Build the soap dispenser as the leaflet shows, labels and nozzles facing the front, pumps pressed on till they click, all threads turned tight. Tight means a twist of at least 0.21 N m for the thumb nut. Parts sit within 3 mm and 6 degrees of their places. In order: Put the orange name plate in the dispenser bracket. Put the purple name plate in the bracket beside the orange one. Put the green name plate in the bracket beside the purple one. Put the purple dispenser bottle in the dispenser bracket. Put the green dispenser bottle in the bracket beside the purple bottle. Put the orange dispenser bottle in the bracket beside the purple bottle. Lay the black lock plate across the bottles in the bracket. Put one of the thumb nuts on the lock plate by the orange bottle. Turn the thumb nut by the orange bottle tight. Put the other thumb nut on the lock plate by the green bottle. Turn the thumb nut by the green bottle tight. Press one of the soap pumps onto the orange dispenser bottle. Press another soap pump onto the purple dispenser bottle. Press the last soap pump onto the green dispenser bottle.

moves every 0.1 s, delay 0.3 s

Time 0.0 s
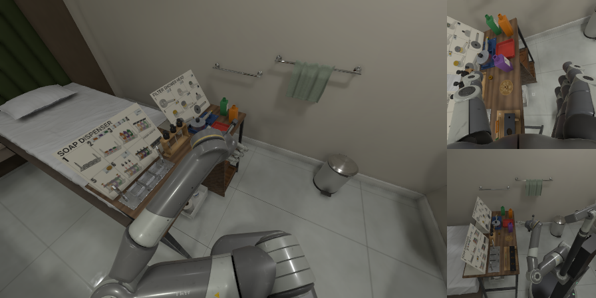C548 R500617375515565574578538450152t500408676i530590678m500590678r470590678e439623255

hold
R500498500
R500492500e500492500
R500484500e500485500
R501478500e500478500
R501474500e500474500
R500476500e500476500
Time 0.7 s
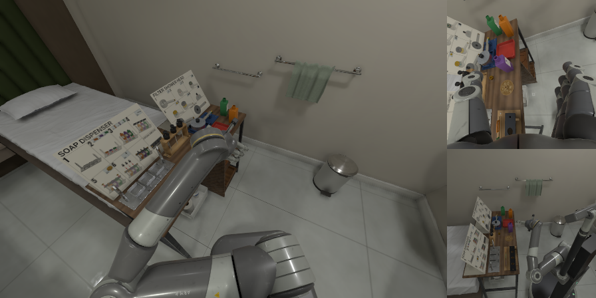C548 R500616375515565574578538450152t500408676i530590678m500590678r470590678e439623255

R500478500e500478500
R500479500e500479500
R500480500e500480499
R500479500e500479499
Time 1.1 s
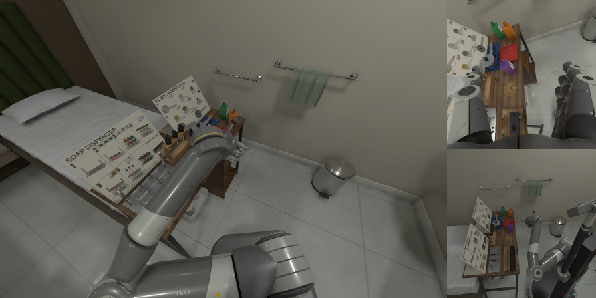C548 R500616375515565574578538450152t500408676i530590678m500590678r470590678e439622255

R500478500e500479500
R500480500e500481500
R500487500e500487499
hold
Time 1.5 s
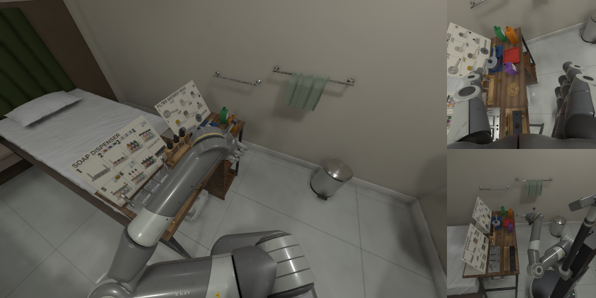C548 R500616375515565574578538450152t500408676i530590678m500590678r470590678e439622255

Re500500500
hold
R501499500
hold
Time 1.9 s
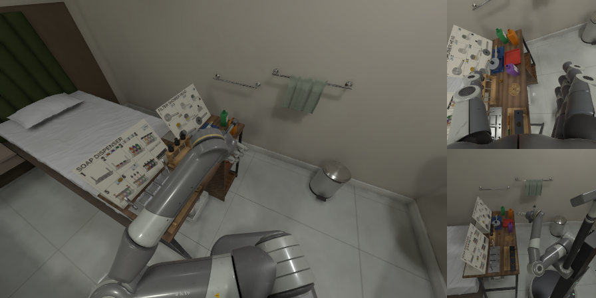C548 R500617375515565574578538450152t500408676i530590678m500590678r470590678e439622255

Rt500504500i500496500m500496500r500496500
Rt500512500i500488500m500488500r500488500
hold
Rt500510499i500490499m500490499r500490499
Rt500508499i500490499m500490499r500490499
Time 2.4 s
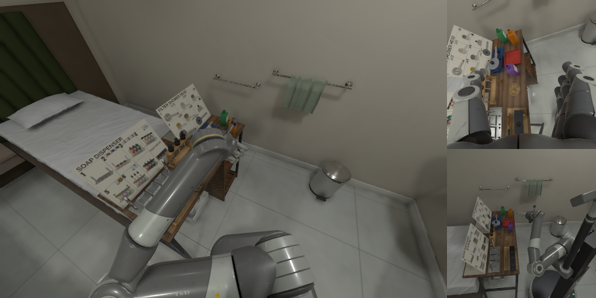C548 R500617375515565574578538450152t500410676i530587679m500587679r470587679e439622255

Rt500507500i500489500m500489500r500489500
Rt500506500i500488500m500488500r500488500
Rt500507500i500488500m500487500r500487500
Rt500507500i500488500m500488500r500488500
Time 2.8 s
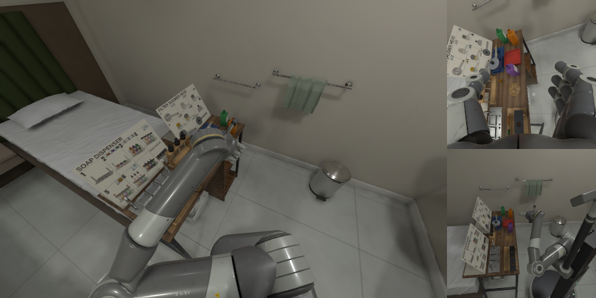C548 R500617375515565574578538450126t500423676i530572678m500572678r470572678e439622255

Rt500508499i500488500m500488500r500488500 B501500498
Rt500509499i500488500m500488500r500488500 B504500492
Rt500510499i500488500m500488500r500488500 B509500484
Rt500510500i500488500m500488500r500488500 B514500475
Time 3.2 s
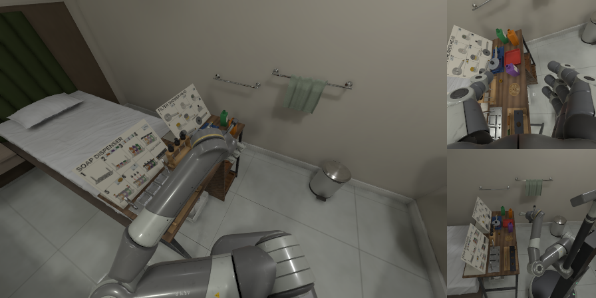C548 R500617375515565574578538450104t500430676i530558678m500558678r470558678e439622255

Rt500511500i500488500m500488500r500488500 B519499466
R501500501t500511500i500488500m500488500r500488500 B523499458
Rt500511500i500488500m500488500r500488500 B527499452
R501500501500501501500t500512500i500488500m500488500r500488500 B530499446
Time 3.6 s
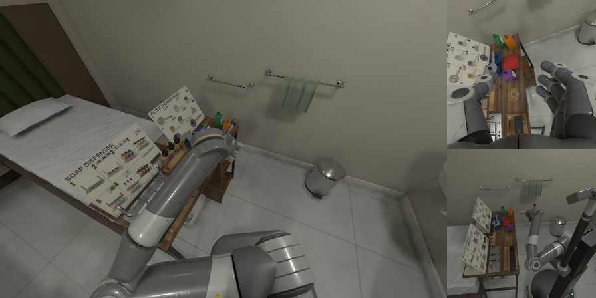C547 R500616375515565574578539450079t500441676i530544678m500543678r470543678e439622253

Rt500512500i500488500m500488500r500488500 B533498439
R501500500500500500500t500512500i500488500m500488500r500488500 B537498433
Rt500512500i500489500m500490500r500490500 B540497429
R501500501t500512500i500495500m500495500r500495500 B542497425
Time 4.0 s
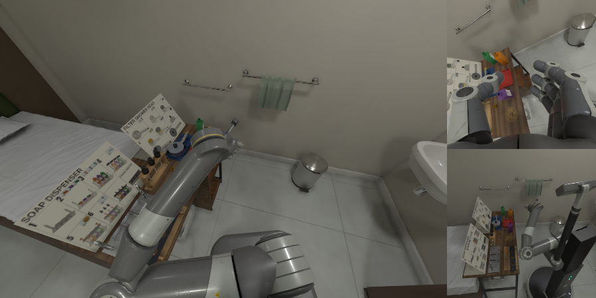C548 R500616375515565574577539450053t500453676i530530678m500529678r470529678e439622251

Rt500512500i500496500m500496500r500496500 B543497424
Rt500512500 B544497422
Rt500512500 B545496419
Rt500503499i500497499m500497499r500497499 B545496419
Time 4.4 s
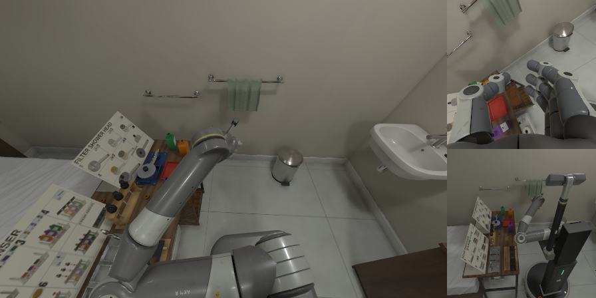C548 R500616375515565574577539450029t500467676i530519678m500519678r470519678e439622250

Rt500510496i500493498m500493498r500493498 B544497422
Rt500502500i500499500m500499500r500499500 B543497424
Rt500509498i500497499m500497499r500497499 B542497425
Rt500499502i500504501m500504501r500504501 B540497428
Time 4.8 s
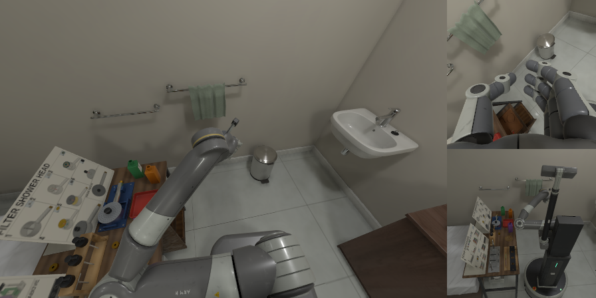C548 R500617375515565574577539450016t500477675i530516678m500516678r470516678e439622250

Rt500500502 B537497433
Rt500498502 B534497438
B531498445
B528498452
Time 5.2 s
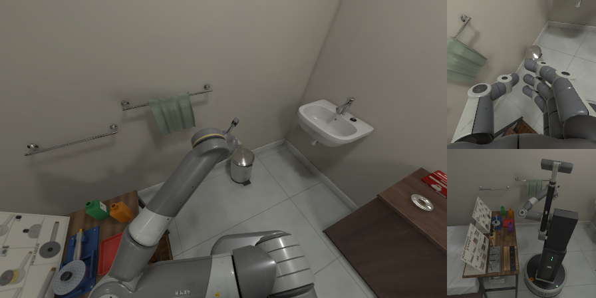C548 R500617375515565574577539450009t500482675i530515677m500514677r470514677e439622251

B524498458
R500499499 B520499466
R499499499 B515499474
B510499481
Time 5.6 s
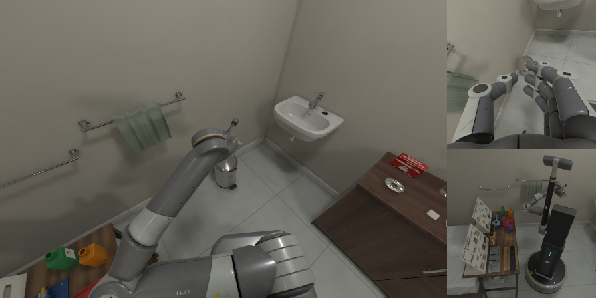C548 R500617375515565574577539450013t500481676i530517678m500517678r470517678e439622252

R500500499 B505499488
R500500498 B502499496
B500499503
B500499510
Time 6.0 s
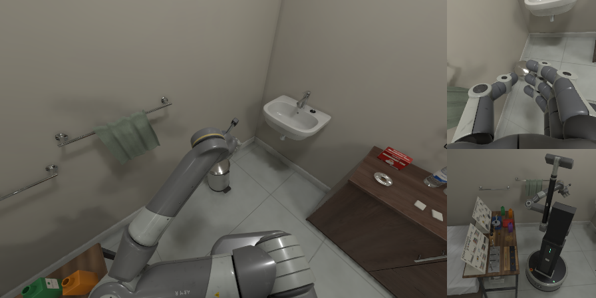C548 R500617375515565574577539450013t500481676i530517678m500517678r470517678e439622255

B500499517
B501499524
R499499500 B501499530
B501499537
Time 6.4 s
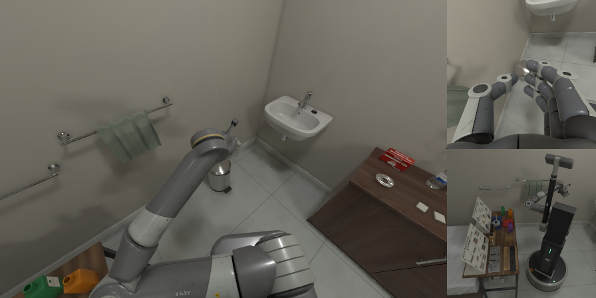C548 R500617374515565574577539450013t500481676i530517678m500517678r470517678e439622256

B501499543
R500500499500499500500 B502499548
B502499552
B502499558
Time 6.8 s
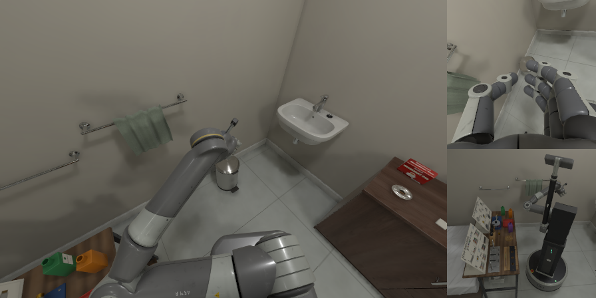C548 R500616375515565574577539450013t500481676i530517678m500517678r470517678e439622257

B502499562
B503499567
R500500500 B503499570
B503499574
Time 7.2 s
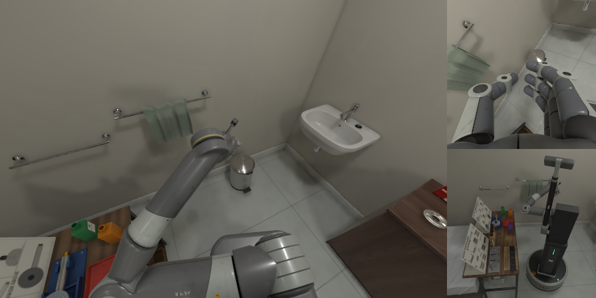C548 R499616374515565574578539451013t500481676i530517678m500517678r470517678e439622257

B503499577
B503499580
R500500500 B503499581
B503499583
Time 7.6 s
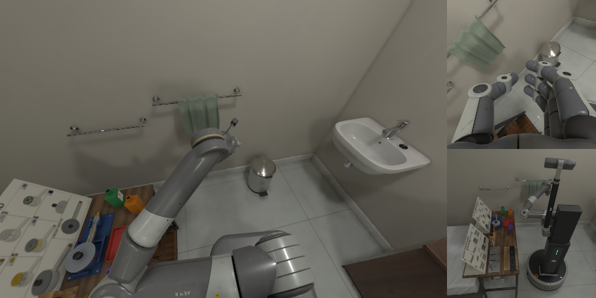C548 R499616374515565574578539451013t500481676i530517678m500517678r470517678e439622258

B504499584
B504499584
B504499586
B503499586
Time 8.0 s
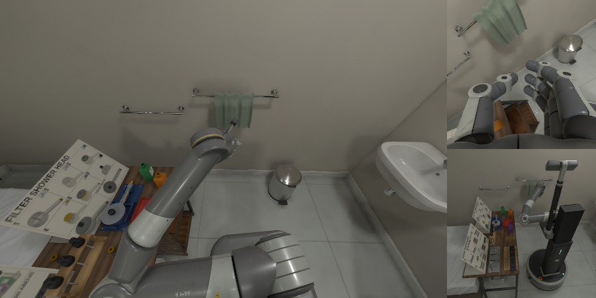C548 R499616374515565574578539451013t500481676i530517678m500517678r470517678e439622258

B503499584
B504499581
B504499579
B503498579
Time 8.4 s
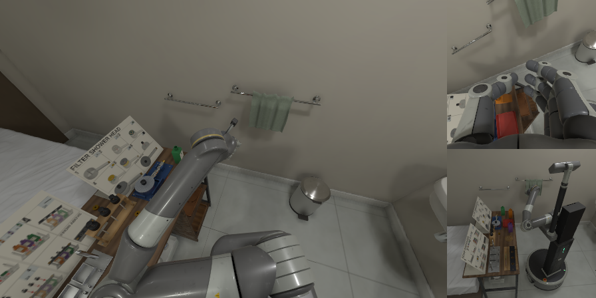C548 R499617374515565574578539451013t500481676i530517678m500517678r470517678e439622258

B503498575
B503498571
B503498568
B503498564
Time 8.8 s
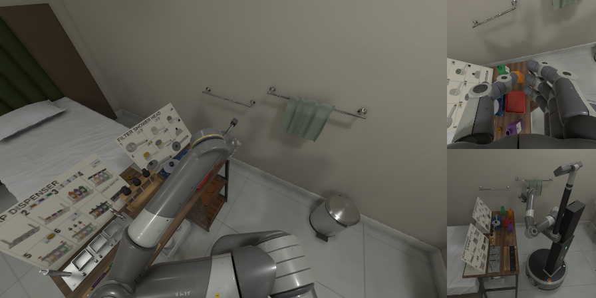C548 R499616374515565574578539451013t500481676i530517678m500517678r470517678e439622258

B503498558
R501500501 B503498553
B502498548
B502498544
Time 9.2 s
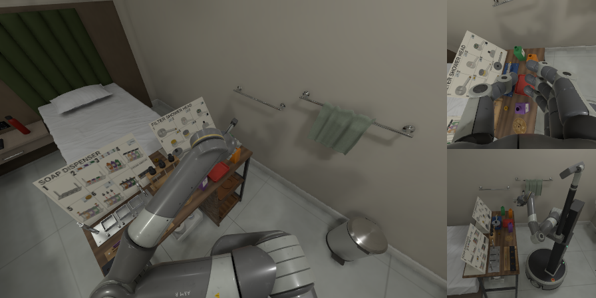C547 R499616374515565574578539451013t500481676i530517678m500517678r470517678e439622257

B502498536
B502498530
R501500500 B502498524
B502498517
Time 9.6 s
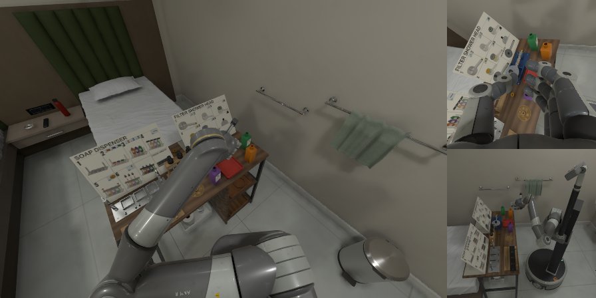C547 R499616375515565574578539451013t500481676i530517678m500517678r470517678e439622256

R502500501 B502498511
hold
hold
hold
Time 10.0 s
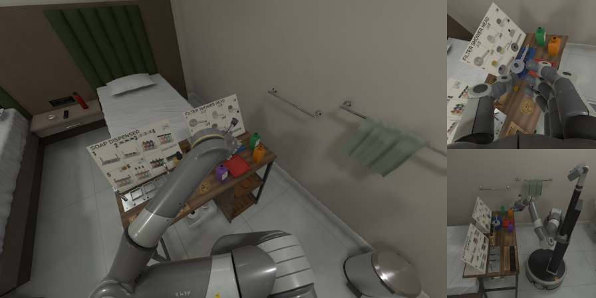C548 R499616374515565574578539451013t500481676i530517678m500517678r470517678e439622255

R493507497498495500500 B500500500
R484515494496488500500
R477519491495482500500
R474523491493477500500
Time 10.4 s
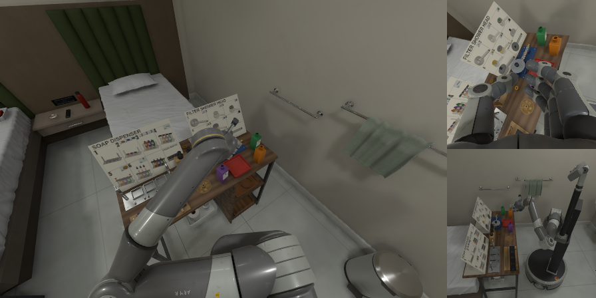C548 R499617375514566574578539451013t500481676i530517678m500517678r470517678e439622255

R472524491491474499500
R472523490491471497500
R472523491491470497500
R474522492491470496500
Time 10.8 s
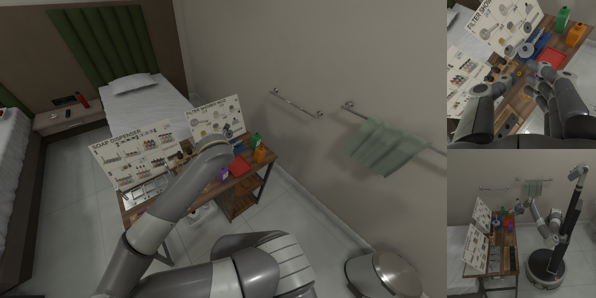C548 R487628370490573567591534477013t500481676i530517678m500517678r470517678e441608246

R475521493492470495500
R475520493493470494500
R476520493493469493500
R476519493494469493500
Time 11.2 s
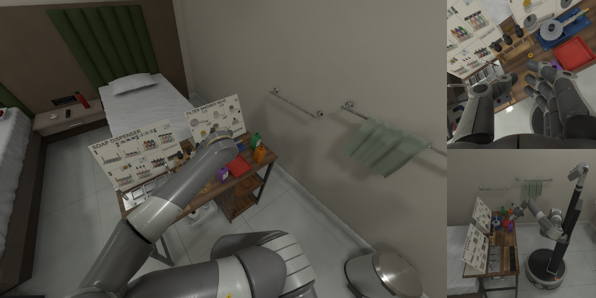C548 R476637366470581550595527512013t500481676i530517678m500517678r470517678e445590247

R476519494495469492500
R476520494496469491500e508482520
R475520493497469491500e505489518
R475520493498470491500
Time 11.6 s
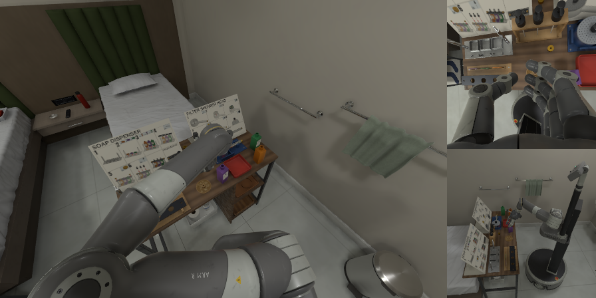C548 R464646363462589526583520553013t500481676i530517678m500517678r470517678e451572254

R476520493499470491500
R475521493500469491500
R474522493501469491500
R474523492502469491500e494510503
